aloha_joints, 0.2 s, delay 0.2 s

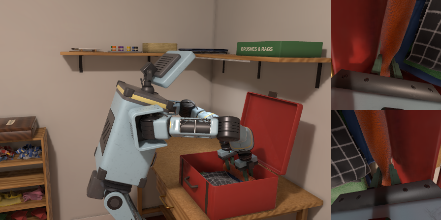R joints 116 36 -122 90 -97 53 -36, 573 -231 105, 25 1 -97, 96 8 25, 21. L joints 107 -5 -111 64 83 -66 -11, 559 -60 102, 25 1 -97, -96 -9 -25, 21. Torso joints 466. Base. Camera -246 -1461 767, 27 94 -21, 96 -27 2
[1.867, -0.086, -1.943, 1.122, 1.442, -1.154, -0.191, 0.19, 2.031, 0.629, -2.135, 1.579, -1.696, 0.929, -0.628, 0.19, 0.466, 0.000, 0.000, 0.000]

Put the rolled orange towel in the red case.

[1.840, -0.086, -1.921, 1.099, 1.490, -1.182, -0.246, 0.16, 2.012, 0.618, -2.130, 1.559, -1.634, 0.967, -0.670, 0.16, 0.466, 0.000, 0.000, 0.000]
